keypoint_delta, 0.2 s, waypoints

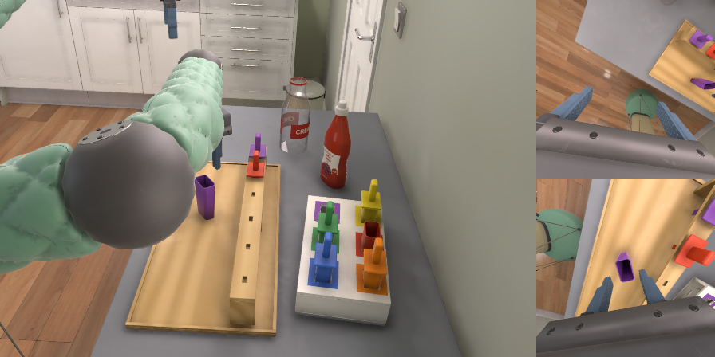R -115 551 857, 0 100 0, 84 0 55, 47. L -229 359 1199, 0 100 0, 25 0 -97, 110. Camera 690, 2 56 83, 100 -4 0

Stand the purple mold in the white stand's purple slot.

R499510501500500498500500499 L500500500
